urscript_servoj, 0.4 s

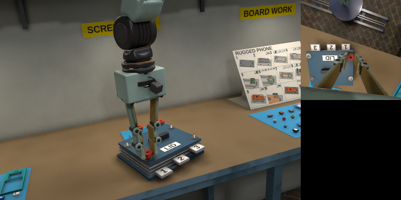R joints 68 27 123 0 31 -168, 254 -568 897, 0 0 -100, 99 16 0, 28. Torso joints 27. Base. Camera 442 105 1277, -29 -91 -31, -94 33 -9
servoj([1.1954, 0.4638, 2.1408, -0.0016, 0.5365, -2.9285])
rq_move(214)
set_torso([0.027])
set_base([0.000, 0.000, 0.0000])

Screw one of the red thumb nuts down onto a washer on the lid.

servoj([1.1955, 0.4655, 2.1407, -0.0005, 0.5357, -2.3992])
rq_move(216)
set_base([0.000, 0.000, -0.0003])
